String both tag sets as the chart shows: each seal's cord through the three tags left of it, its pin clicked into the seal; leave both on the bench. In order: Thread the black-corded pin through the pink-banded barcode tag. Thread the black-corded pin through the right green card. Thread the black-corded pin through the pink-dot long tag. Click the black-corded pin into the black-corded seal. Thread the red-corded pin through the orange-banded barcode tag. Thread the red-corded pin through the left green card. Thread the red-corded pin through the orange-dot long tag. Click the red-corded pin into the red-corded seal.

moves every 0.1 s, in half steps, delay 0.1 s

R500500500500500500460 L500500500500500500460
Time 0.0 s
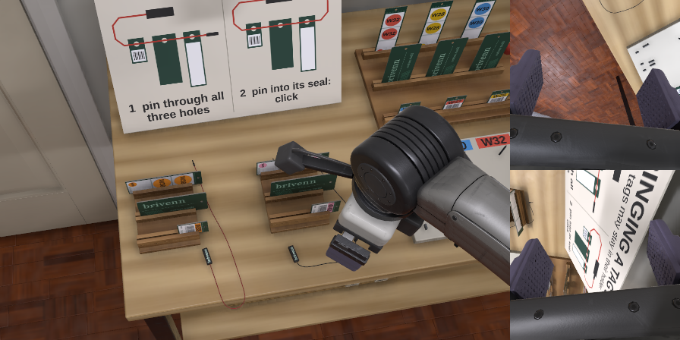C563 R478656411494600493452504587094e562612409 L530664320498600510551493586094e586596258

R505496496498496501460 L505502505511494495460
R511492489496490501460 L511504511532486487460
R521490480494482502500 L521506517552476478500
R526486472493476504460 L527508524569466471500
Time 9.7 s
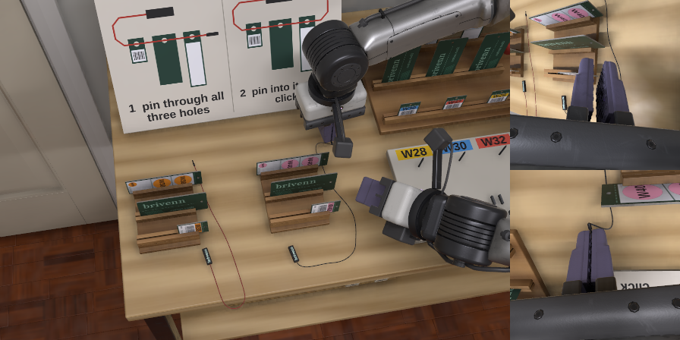C563 R532712380507599493404505473001e601647412 L541704350446561558576564504008e630641286

R530470436491512488500e511494472 L494502500497506503500
R513474432491510488500e489496484 L491500498496506501500
R509478444491508490500e482500496 L492500502496504501500
R509484456494506491500e484502502 L494502502496504501500
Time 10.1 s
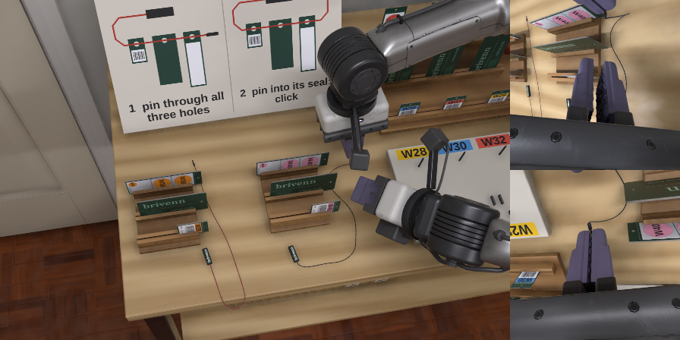C563 R538706368514598486403511480001e605646408 L539704350447562558576565499008e628642285

R508488467494506493500e491500496 L496502501496504501500
R503494481e496500495
hold
hold
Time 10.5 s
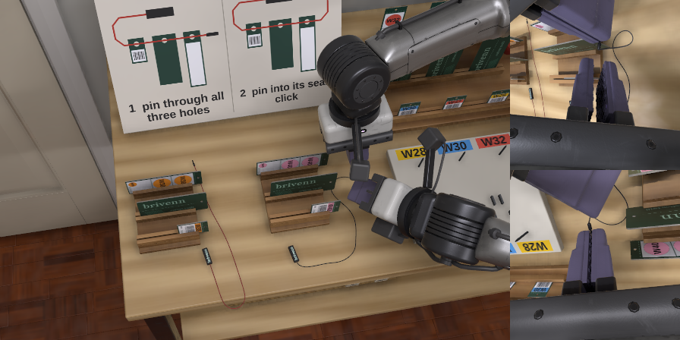C563 R539704362517597482402514483001e603646407 L538704350448563558575566496008e626642285

hold
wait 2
L498502507
L495504514
L494506516
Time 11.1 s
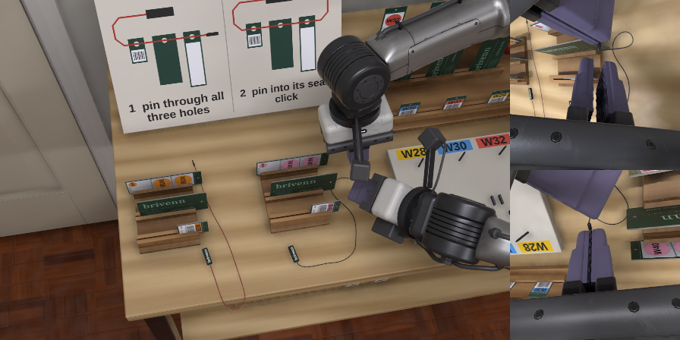C563 R539704362517597482403514483001e603646407 L538704350448563558575566496008e626642285

L495504512
L497502505498498501500
hold
hold
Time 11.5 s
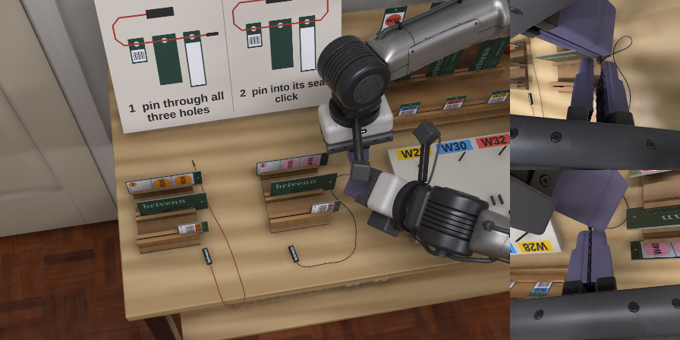C563 R539704362517597482403514483001e603646407 L537705353448563558575566496008e626643288

hold
hold
hold
hold
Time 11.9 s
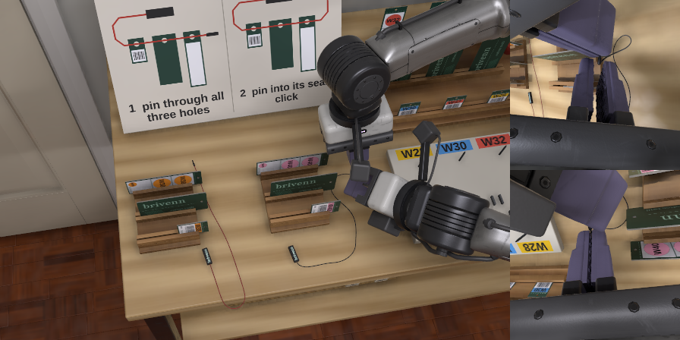C563 R539704362517597482403514483001e603646407 L537705353447563557575566497008e626643289

L500500500500500500492
hold
hold
hold
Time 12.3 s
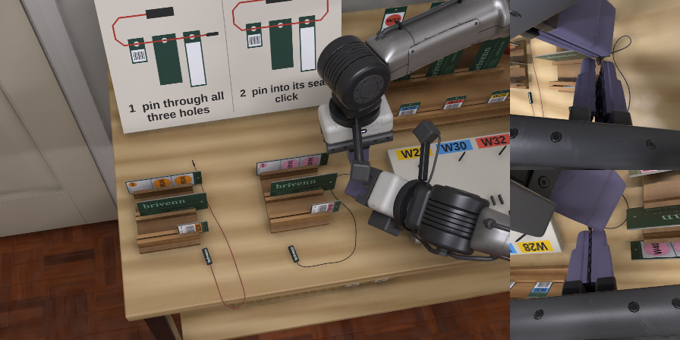C563 R539704362517597482403514483001e603646407 L537705353447563557575566497003e626643289

hold
hold
hold
hold
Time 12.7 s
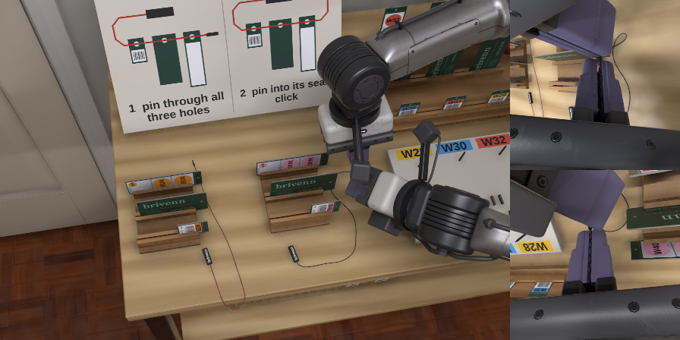C563 R539704362517597482403514483001e603646407 L537705353447563557575566497002e626643289

hold
hold
R500498500500500500514
R500498500500500500508
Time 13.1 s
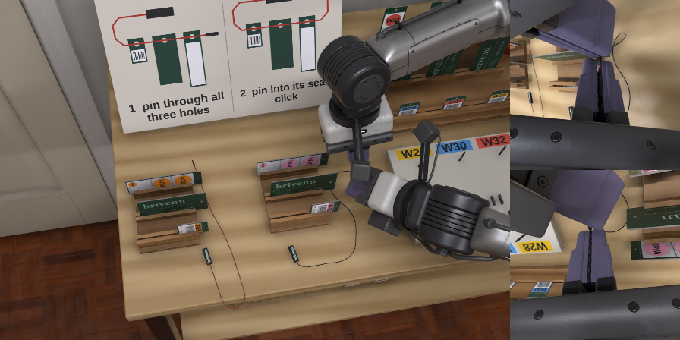C563 R539704362517597482403514483001e603646407 L537705353447563557575566497002e626643289

hold
R500500500
R501502502 L501500498
R500502508495500505500 L502498485
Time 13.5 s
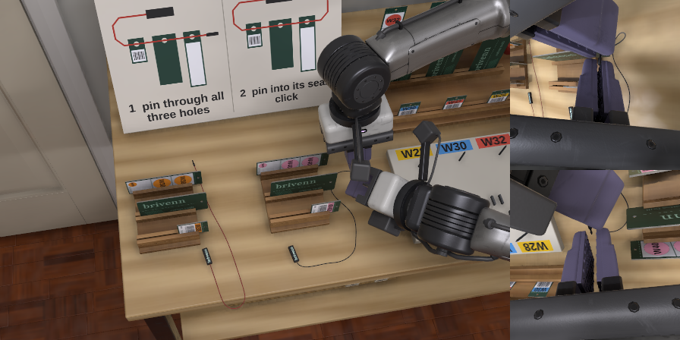C563 R539704362517597482403514483007e603646407 L537705353447563557575566497002e626643289

R501508510492500510500 L503498472502500499500
R502524499493500512500 L502502462505500496500
R500540484493500512500 L501508458506498492500
R497546474491500511500 L494514462508496485500
